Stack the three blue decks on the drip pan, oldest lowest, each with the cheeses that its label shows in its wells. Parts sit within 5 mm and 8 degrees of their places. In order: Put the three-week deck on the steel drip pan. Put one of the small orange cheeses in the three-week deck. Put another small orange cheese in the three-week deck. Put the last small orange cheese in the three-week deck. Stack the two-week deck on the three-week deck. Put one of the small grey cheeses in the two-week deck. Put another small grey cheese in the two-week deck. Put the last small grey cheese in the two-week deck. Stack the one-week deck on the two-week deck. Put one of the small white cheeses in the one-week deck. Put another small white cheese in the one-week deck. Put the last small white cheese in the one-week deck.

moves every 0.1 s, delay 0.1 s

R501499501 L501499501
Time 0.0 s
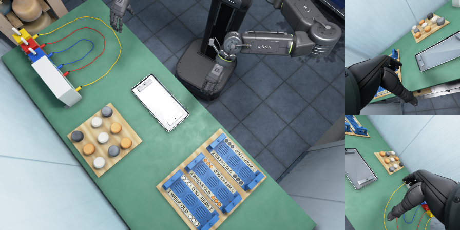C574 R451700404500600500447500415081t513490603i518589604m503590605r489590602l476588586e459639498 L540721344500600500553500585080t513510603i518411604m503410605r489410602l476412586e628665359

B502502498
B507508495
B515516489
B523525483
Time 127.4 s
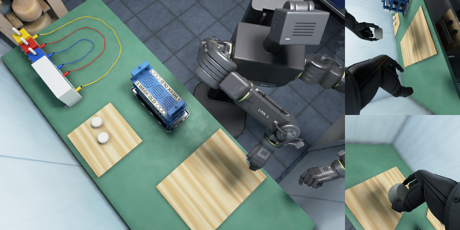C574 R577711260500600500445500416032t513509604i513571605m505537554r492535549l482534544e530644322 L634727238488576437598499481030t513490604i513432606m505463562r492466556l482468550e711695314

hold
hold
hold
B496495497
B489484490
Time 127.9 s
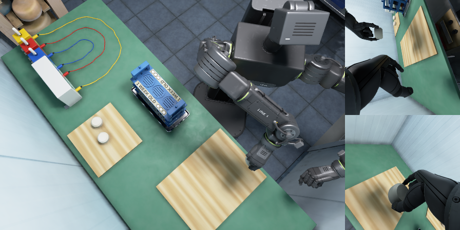C574 R577711261500600500445500416032t513509604i513571605m505537554r492535549l482534544e529643322 L634727238488576437598499481030t513490604i513432606m505463562r492466556l482468550e711695314

B480471482
B472460475
R494498505 B467454471
B466453470
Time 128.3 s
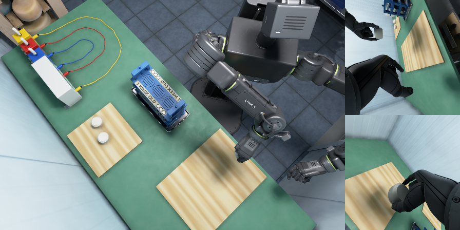C574 R563712270500600500442500419032t513509604i513571605m505537554r492535549l482534544e517643335 L619727245485576437597500477030t513490604i513432606m505463562r492466556l482468550e699695318

B469457472
B475465477
B484477485
B492489493
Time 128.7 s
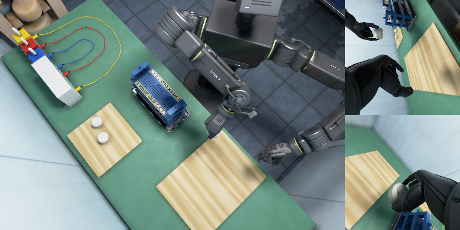C574 R539711291500600500435500424032t513509604i513571605m505537554r492535549l482534544e500644356 L592726261481576438595499469030t513490604i513432606m505463562r492466556l482468550e679695326

B495490494
B491481488
B483466479
B477455472
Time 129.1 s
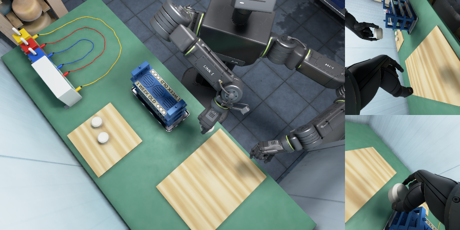C574 R534712294499600501433500425032t513509604i513571605m505537554r492535549l482534544e494644363 L586728263478577440594500467030t513490604i513432606m505463562r492466556l482468550e672695328

B473448468
B474448469
B477454472
B482465478
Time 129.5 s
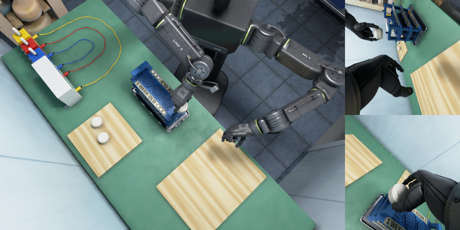C574 R506711317501600499427500431032t513509604i513571605m505537554r492535549l482534544e475643387 L556726282474576441591499458030t513490604i513432606m505463562r492466556l482468550e650695336

B489479486
hold
hold
hold
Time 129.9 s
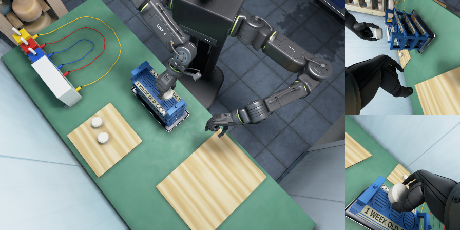C574 R494711328500600499424500435032t513509604i513571605m505537554r492535549l482534544e467644399 L543726290471576442589499455030t513490604i513432606m505463562r492466556l482468550e638695341

hold
hold
hold
hold
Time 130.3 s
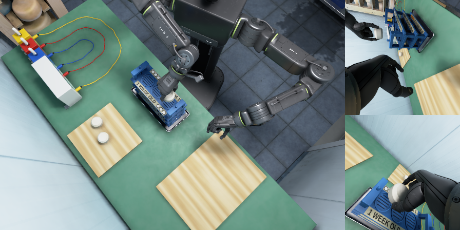C574 R496712326500600500424500435032t513509604i513571605m505537554r492535549l482534544e467644399 L544727289471576442589500455030t513490604i513432606m505463562r492466556l482468550e639695341

hold
hold
hold
hold
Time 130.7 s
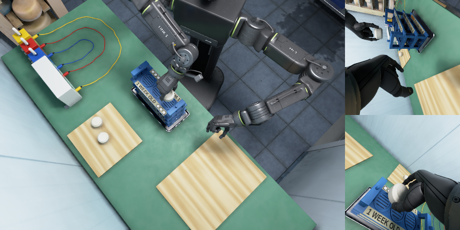C574 R496712327500600500424500435032t513509604i513571605m505537554r492535549l482534544e467644399 L544727289471576442589499455030t513490604i513432606m505463562r492466556l482468550e639695341

R499503502
R500508502
R501518502
R501526502
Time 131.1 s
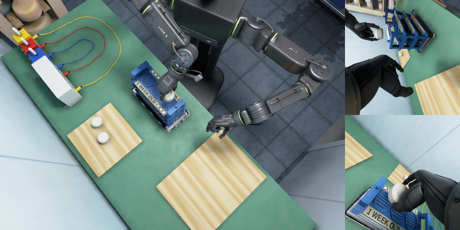C574 R496713327500600500424500435032t513509604i513571605m505537554r492535549l482534544e467644398 L544727289471576442589499455030t513490604i513432606m505463562r492466556l482468550e639695341

R501532502
R501534502
R500534502e505510486
R500531502e506510487
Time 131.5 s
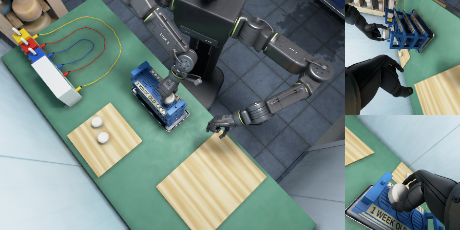C574 R496722327500600500424500435032t513509604i513571605m505537554r492535549l482534544e467647395 L544727289471576442589499455030t513490604i513432606m505463562r492466556l482468550e639695341

R500525502
R500517502
R500509502
hold
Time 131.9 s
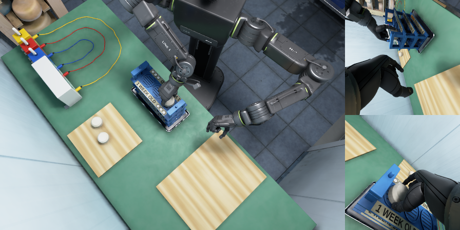C574 R496731327500600500424500435032t513509604i513571605m505537554r492535549l482534544e469649391 L544727289471576442589499455030t513490604i513432606m505463562r492466556l482468550e639695341

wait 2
Rt500504500i500496500
R499498501t501500500i500499500
R499494501t500499500i500501500
R499489501t500498500i500502500
